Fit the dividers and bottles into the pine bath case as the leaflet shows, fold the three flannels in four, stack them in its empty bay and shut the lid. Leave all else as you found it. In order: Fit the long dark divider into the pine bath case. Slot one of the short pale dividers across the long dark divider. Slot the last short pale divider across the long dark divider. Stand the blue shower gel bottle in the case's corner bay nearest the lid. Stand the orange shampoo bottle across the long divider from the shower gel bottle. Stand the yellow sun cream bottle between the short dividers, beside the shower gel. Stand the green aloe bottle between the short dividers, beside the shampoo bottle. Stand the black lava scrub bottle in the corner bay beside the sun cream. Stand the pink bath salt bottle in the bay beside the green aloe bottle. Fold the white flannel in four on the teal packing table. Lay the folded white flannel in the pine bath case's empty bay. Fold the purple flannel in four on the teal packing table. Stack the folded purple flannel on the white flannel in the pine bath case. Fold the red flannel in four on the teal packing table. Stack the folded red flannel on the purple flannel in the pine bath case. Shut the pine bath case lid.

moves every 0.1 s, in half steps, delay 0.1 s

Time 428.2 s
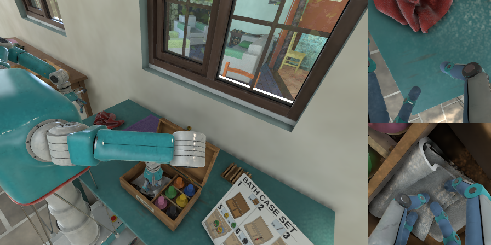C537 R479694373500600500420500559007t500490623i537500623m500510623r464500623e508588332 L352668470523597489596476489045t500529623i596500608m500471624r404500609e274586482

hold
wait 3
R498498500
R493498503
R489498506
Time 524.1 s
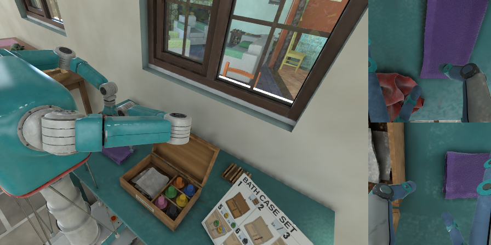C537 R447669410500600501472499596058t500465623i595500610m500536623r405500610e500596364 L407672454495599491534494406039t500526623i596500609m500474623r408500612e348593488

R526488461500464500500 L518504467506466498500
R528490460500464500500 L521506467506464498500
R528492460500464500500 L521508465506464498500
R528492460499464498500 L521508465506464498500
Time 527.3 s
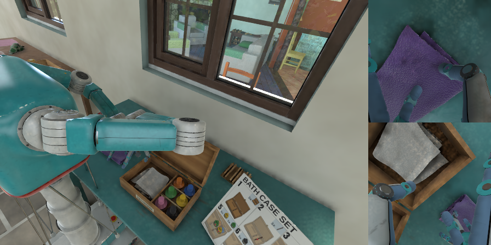C537 R461665390500600500419500559058t500465623i595500610m500536623r405500610e507583342 L429694422498600502582503443039t500526623i596500609m500474623r408500612e375613460

L499508498
hold
hold
hold
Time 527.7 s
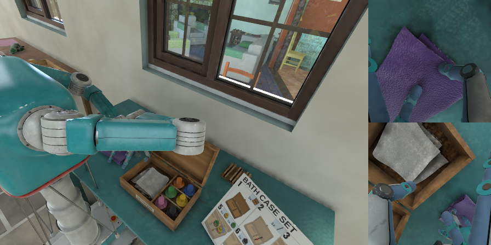C537 R461665390500600500419500559058t500465623i595500610m500536623r405500610e508583342 L429697422498600502582502443039t500526623i596500609m500474623r408500612e375614459

L500500500
hold
L499500498
L499500498
L499502498
hold
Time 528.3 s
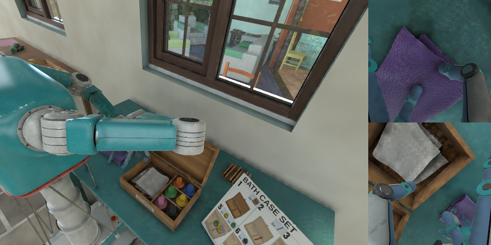C537 R461665390500600500419500559058t500465623i595500610m500536623r405500610e508583342 L429697422498600502582502443039t500526623i596500609m500474623r408500612e375614459

Lt500501501
hold
L499502498m500499501
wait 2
Lt500502501
hold
Lt500496500m500505500
L497502500t500495500
Lt500495500m500506500
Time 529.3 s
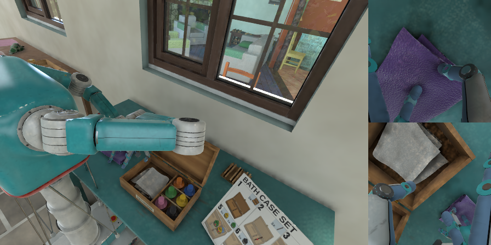C537 R461665390500600500419500559058t500465623i595500610m500536623r405500610e508583342 L429698422499600502582502443036t500524623i596500609m500475624r408500612e375615458

L497502502t500495500m500506500
Lt500495500m500506499
Lt500495500m500506499
Lt500495500m500506499
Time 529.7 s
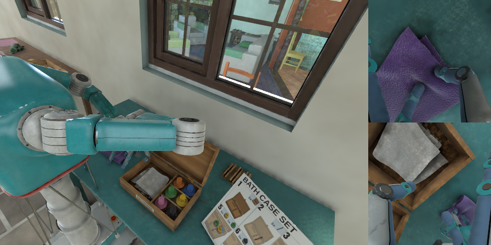C537 R461665390500600500419500559058t500465623i595500610m500536623r405500610e508583342 L429698422498600502582502443025t500518623i596500609m500480623r408500612e375615459

Lt500496500m500505500
Lt500496500m500505500
Lt500496500m500505500
Lt500496501m500506500
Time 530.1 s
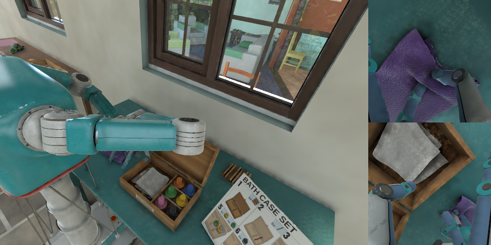C537 R461665390500600500419500559058t500465623i595500610m500536623r405500610e508583342 L429698422498600502582502443016t500513623i596500609m500484623r408500612e375615459

Lt500496500m500506499
Lt500495500m500506499
Lm500507499
Lt500491495i499500501m500514493r497500497
Lt500483489i495500504m500526484r499500499
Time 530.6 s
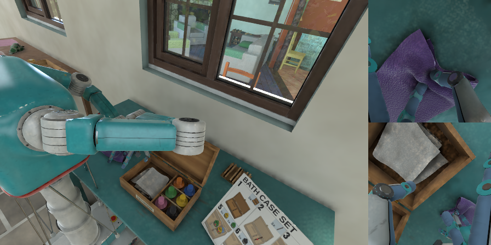C537 R461665390500600500419500559058t500465623i595500610m500536623r405500610e508583342 L429697422498600502582502443010t500510624i596500609m500487624r408500612e375614459

Lt500476483m500533474r502500502
Li495500504m500531476r504500503
Lt500478485i495500504r504500503
Lt500479485i495500504r504500503
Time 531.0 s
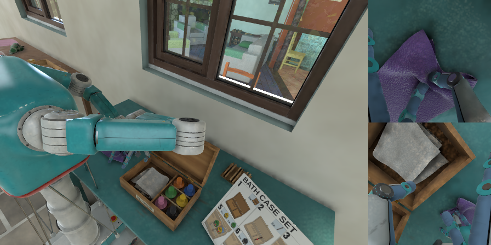C537 R461665390500600500419500559058t500465623i595500610m500536623r405500610e508583342 L429698422498600502582502443003t500507622i592500612m500491623r410500614e375615459

L497502500i494500504r504500503
Li494500504
Li494500504r502500501
L496502501i494500503
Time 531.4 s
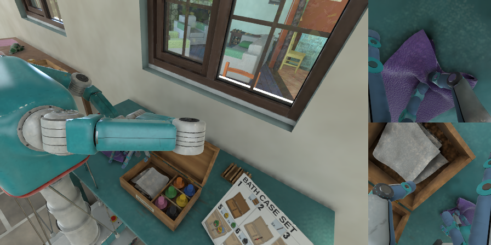C537 R461665390500600500419500559058t500465623i595500610m500536623r405500610e508583342 L429698422498600502582502443003t500507623i586500617m500491623r415500617e374615459

Li495500503
Li496500502
L497502502i496500502
hold
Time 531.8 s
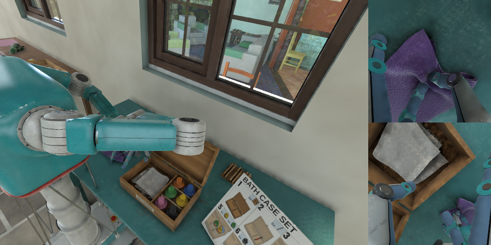C537 R461665390500600500419500559058t500465623i595500610m500536623r405500610e508583342 L429698423499600502582502443003t500507623i579500621m500491623r419500620e374615459

hold
L496504501i498500501
hold
L497502502
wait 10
L497498500499500498500
L496496501498500497500
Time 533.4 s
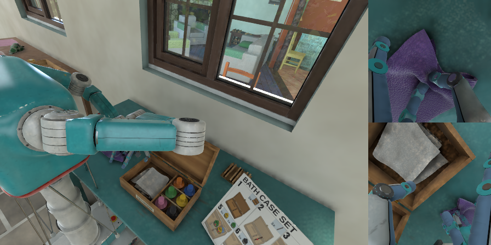C537 R461665390500600500419500559058t500465623i595500610m500536623r405500610e508583342 L429698423499600501582502443003t500507623i576500622m500491623r420500620e374615459

L497492502495500494500
L497486502494500492500
L496476501491500487500
L496470501488500484500
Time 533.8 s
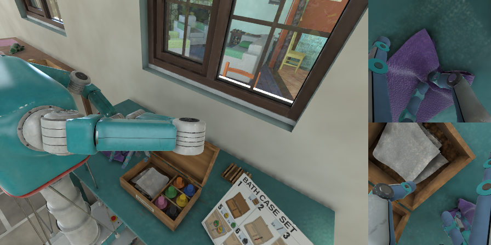C537 R461665390500600500419500559058t500465623i595500610m500536623r405500610e508583342 L428696423504600498582495443003t500507623i576500622m500491623r420500620e372614462

L494468502487500482500
L491468502486500481500
L488470504485500479500m500529477
L488472507485500479500
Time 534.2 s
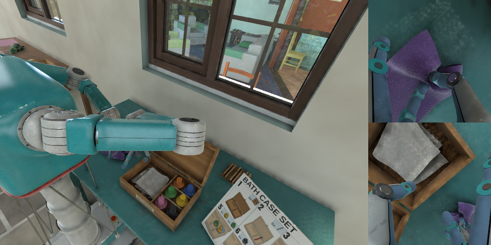C537 R461665390500600500419500559058t500465623i595500610m500536623r405500610e508583342 L427689423517598488581479445003t500508623i576500622m500492622r420500620e365612471

L486472508485500479500
L484474509486500481500
L483476510486500481500
L483476510487500479500
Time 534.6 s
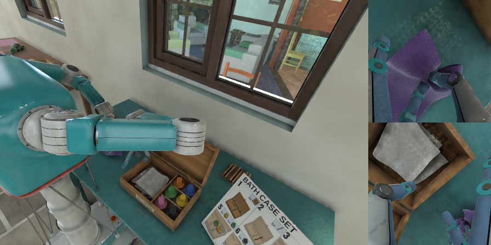C537 R461665390500600500419500559058t500465623i595500610m500536623r405500610e508583342 L424684425532592477576461448003t500508623i576500622m500492622r420500620e354613479

L481478511486500481500
L478482514486500481500
L475486516486500481500
L472486516487500479500m500528478
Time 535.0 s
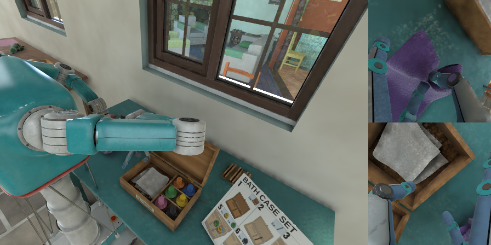C537 R461665390500600500419500559058t500465623i595500610m500536623r405500610e508583342 L421680428545584468569445453002t500508623i576500622m500492622r420500620e341614484

L472488516487500479500
L470492517487500482500
L471496519487500482500
L471500519488500484500
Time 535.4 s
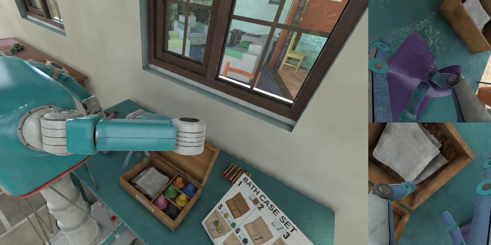C537 R461665390500600500419500559058t500465623i595500610m500536623r405500610e508583342 L415678432556573461561432459002t500508623i576500622m500492622r420500620e327615487

L473504517489500486500
L472506516491502487500
L472510516491502487500e484472512
L475510516491500487500e502460516
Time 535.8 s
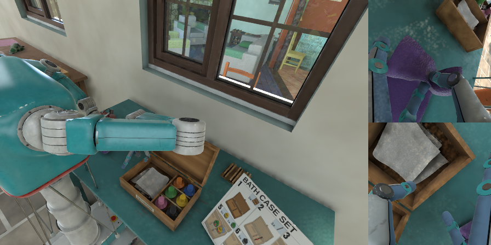C537 R461665390500600500419500559058t500465623i595500610m500536623r405500610e508583342 L409679436563563455553423465002t500508623i576500622m500493621r419500620e318613488

L475512516491500487500
L475514516493500488500
L477514519493500488500
L476518515492500489500
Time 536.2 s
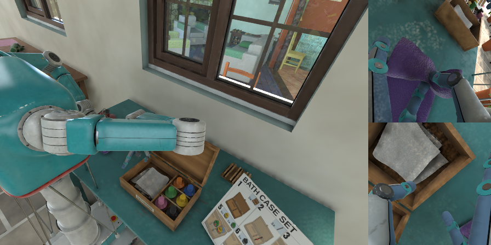C537 R461665390500600500419500559058t500465623i595500610m500536623r405500610e507583342 L404682439569555452545416470002t500508623i576500622m500493621r419500620e322603492

L478520514493500490500
L480522510493500490500
L480520510494500492500
L482520509494500492500
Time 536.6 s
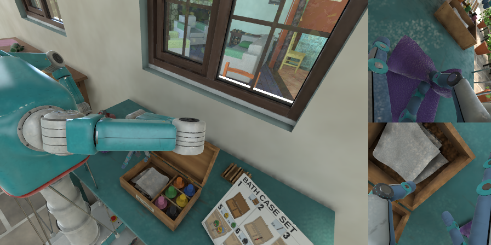C537 R461665390500600500419500559058t500465623i595500610m500536623r405500610e508583342 L400687443572547449539411474002t500508623i576500622m500493621r419500620e326602492

L485516506495500494500
L488512504496500495500m500527479
L491508504498500497500
L495504504
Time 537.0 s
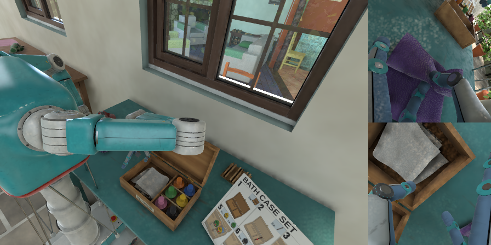C537 R461665390500600500419500559058t500465623i595500610m500536623r405500610e508583342 L397690444574542448535409477002t500509623i576500622m500493621r419500620e326605491

L498500501
hold
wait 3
L498496501t500479485m500526481
L496496501t500490492i507500496m500513490r494500496
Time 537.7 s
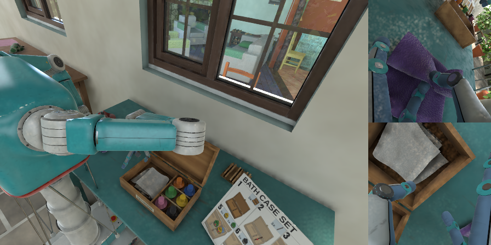C537 R461665390500600500419500559058t500465623i595500610m500536623r405500610e508583342 L397691445574541447535409478002t500509623i576500622m500493621r419500620e326606491

L494496502t500509498i515500491m500491499r488500492
L496496501t500519500m500478502r485500489
L498496501t500520500i511500493m500476503r486500489
Lt500515501i510500493m500481503r491500493
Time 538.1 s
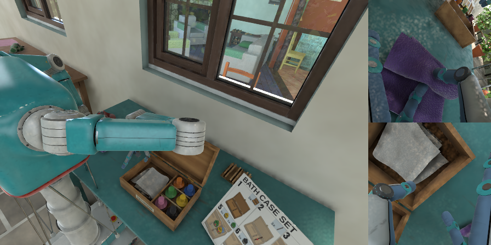C537 R461665390500600500419500559058t500465623i595500610m500536623r405500610e508583342 L396691445574541448535409478024t500520623i588500615m500483621r410500614e325605491

Lt500506500m500491501r497500497
Lt500501500m500495500r499500499
Lt500499500m500495501
Li502500498m500494501
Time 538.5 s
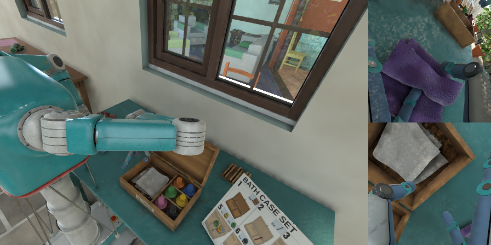C537 R461665390500600500419500559058t500465623i595500610m500536623r405500610e508583342 L396690445574541447535409478043t500530623i595500610m500473622r404500609e325605491

hold
L496498501m500494501
L492496503m500494501
L488492507503500500500m500494501
L482490509504500502500m500494501
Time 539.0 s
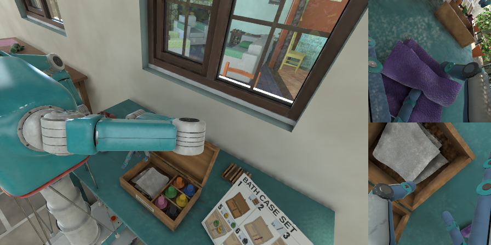C537 R461665390500600500419500559058t500465623i595500610m500536623r405500610e508584342 L396690445574541448535409478044t500529623i595500610m500472623r404500608e325604491

L477486512505500506500
L472482516506500508500
L469476518508500511500m500500501
L466472518511500514500m500503500
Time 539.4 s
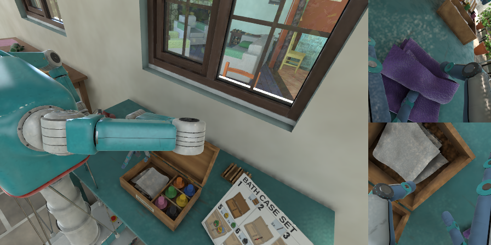C537 R461665390500600499419500559058t500465623i595500610m500536623r405500610e508584342 L391688448573546449538411474049t500529623i595500610m500467624r404500608e321599493

L469470518514500519500m500504499
L472470516517500523500m500504499
L473470515519500526500
L475470513519500526500
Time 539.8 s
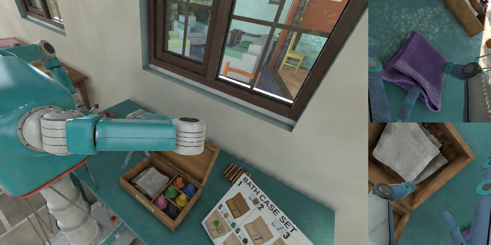C537 R461665390500600499419500559058t500465623i595500610m500536623r405500610e508583342 L384683453565561455550420466046t500529623i595500610m500470623r404500608e316588495

L474470512517500527500
L474470512519500529500
L476470511519500529500
L473472510519502529500
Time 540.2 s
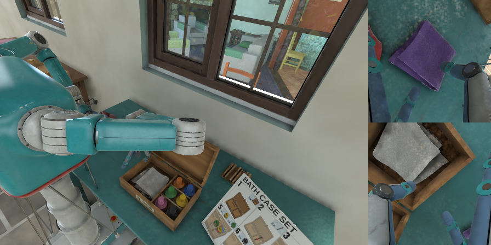C537 R461665390500600499419500559058t500465623i595500610m500536623r405500610e508583342 L378677456551578465564437456045t500529623i595500610m500471623r404500608e309579495

L476474511520502527500
L477474509520500527500
L477474509519498526500
L477476509516500525500e520466500
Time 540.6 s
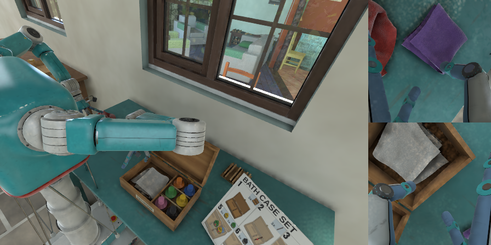C537 R461665390500600499419500559058t500465623i595500610m500536623r405500610e508584342 L373672458534591477575459448045t500529623i595500610m500471623r404500608e306574494

L480480507514500522500e529470499
L485484503513500518500
L490488503509500513500
L492490503506500508500
